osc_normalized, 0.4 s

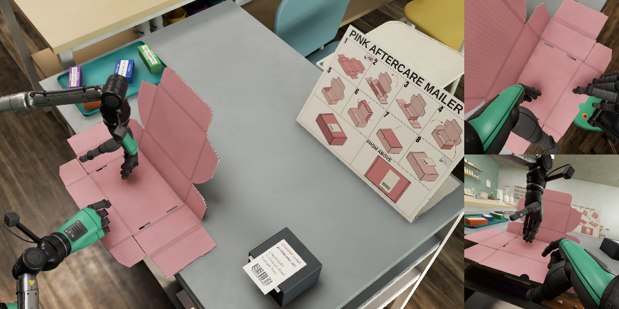R 452 -32 846, 40 46 -79, 91 -7 42, 53, tips 15 -2 124, 15 88 123, 6 43 74, -10 40 67, -21 39 60. L 536 49 895, -68 22 -70, -64 31 71, 96, tips 15 12 123, 21 -106 124, 4 -106 126, -13 -106 122, -28 -104 102. Base. Camera 324 -758 1895, 38 50 -78, 80 -60 0

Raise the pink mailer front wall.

[0.146, 0.122, -0.153, 0.017, -0.022, -0.014, 0.36, 0.002, 0.095, -0.089, 0.001, -0.048, -0.061, 0.000, 0.000, 0.000, 0.000, 0.000, 0.000, 0.000, 0.000, 0.000, 0.005, -0.014, -0.175, 0.000, 0.000, 0.007, -1.00, 0.000, 0.000, 0.000, 0.000, 0.000, 0.000, 0.000, 0.000, 0.000, 0.000, 0.000, 0.000, 0.000, 0.000, 0.000, 0.000, 0.000, 0.000]
